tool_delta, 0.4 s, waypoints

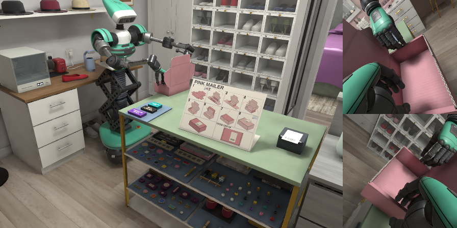R -65 651 1851, -1 100 2, 62 -1 78, 31, tips 15 25 125, 21 73 127, 4 71 126, -13 68 122, -27 70 109. L 88 630 2007, -3 100 -7, 49 7 87, 28, tips 15 -26 124, 21 -69 126, 4 -68 126, -13 -68 122, -28 -71 109. Base. Camera 1594, 1 44 90, 100 -3 0

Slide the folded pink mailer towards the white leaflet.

R497520483497499521497t500500500i499496499m500498499l500500500 L499500500500500500501t500500500i499500500m500500500l500500500 B500500500
